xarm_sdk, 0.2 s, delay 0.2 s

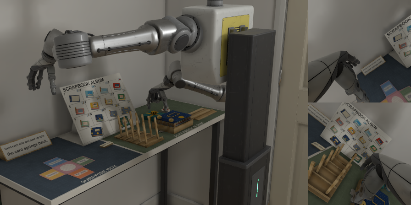R 444 -147 143, 0 0 -100, 100 4 0, 56, tips 10 0 134, 16 98 136, 6 47 80, -11 43 71. L 574 420 339, 0 0 -100, -100 0 0, 104, tips 9 10 133, 25 -112 135, 6 -113 135, -11 -113 131. Base. Camera -759 1417 766, 59 -76 -29, -79 -62 0
right.set_servo_cartesian([443.7, -147.2, 142.9, -179.9, 0.0, 92.6])
right.set_gripper_position(459)
right.move_thumb(10.3, 0.3, 134.1)
right.move_index(16.3, 98.1, 135.7)
right.move_middle(6.3, 46.8, 80.2)
right.move_ring(-10.7, 43.4, 71.1)
left.set_servo_cartesian([573.9, 419.8, 338.6, -179.8, 0.2, -90.2])
left.set_gripper_position(850)
left.move_thumb(8.8, 9.9, 133.1)
left.move_index(24.9, -112.5, 134.8)
left.move_middle(6.5, -112.6, 135.3)
left.move_ring(-11.4, -113.1, 131.3)
base.move(0.0, 0.0, 0.0)

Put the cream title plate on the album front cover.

right.set_servo_cartesian([469.5, -81.4, 158.2, -179.9, 0.0, 92.6])
right.set_gripper_position(272)
right.move_thumb(13.6, 17.1, 123.9)
right.move_index(16.3, 81.8, 123.8)
right.move_middle(6.5, 47.0, 80.9)
right.move_ring(-10.6, 43.4, 70.4)
left.set_servo_cartesian([574.3, 420.2, 338.2, -179.8, 0.1, -90.2])
base.move(-0.1, 0.0, 0.0)
